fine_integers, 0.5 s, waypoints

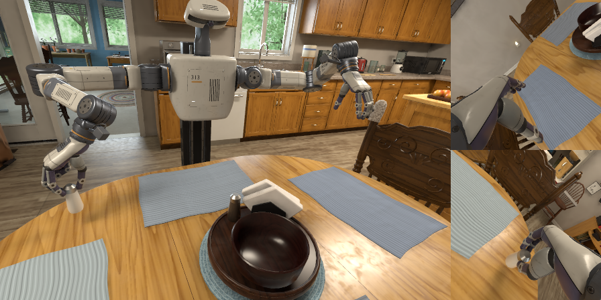R 483 -461 130, 0 0 -100, 37 -93 0, 23, tips 15 28 124, 24 66 125, 7 67 125, -10 42 56, -22 41 51. L 462 453 304, 0 0 -100, -100 0 0, 96, tips 15 12 123, 21 -106 124, 4 -106 125, -13 -107 122, -28 -104 102. Base. Camera 1091 -235 512, -85 30 -43, 31 95 5
48291,-46068,13029,-30836,-5937,-64,2327,1520,2800,12386,2388,6595,12529,659,6659,12451,-968,4170,5602,-2175,4129,5088,46208,45327,30438,-22221,22207,6,9600,1505,1197,12309,2111,-10565,12424,396,-10618,12530,-1255,-10691,12154,-2814,-10436,10223,0,0,0

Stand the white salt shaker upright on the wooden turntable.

53542,-34270,14311,-30827,-5925,-26,876,1618,4002,12076,2287,5931,12299,640,6087,12246,-1056,4324,5552,-2138,4114,5074,46239,45358,30455,-22227,22205,-6,9600,1505,1196,12310,2111,-10563,12424,396,-10617,12530,-1255,-10691,12153,-2814,-10436,10223,-3,19,0
